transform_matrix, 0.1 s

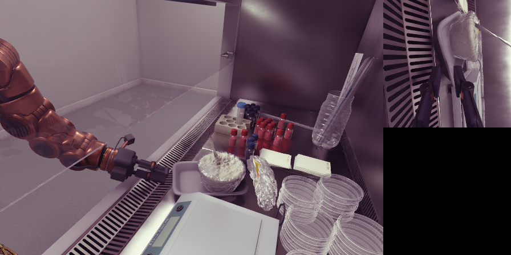R 667 -73 34, 89 -33 -32, 23 -29 93, 21. Camera 559 -549 439, 33 82 -46, 93 -35 4
matrix: 0.399 0.232 0.887 0.667 0.899 -0.289 -0.329 -0.073 0.180 0.929 -0.324 0.034; gripper: 0.021

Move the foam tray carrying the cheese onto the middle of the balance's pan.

matrix: 0.325 0.299 0.897 0.680 0.944 -0.154 -0.290 -0.077 0.051 0.942 -0.332 0.031
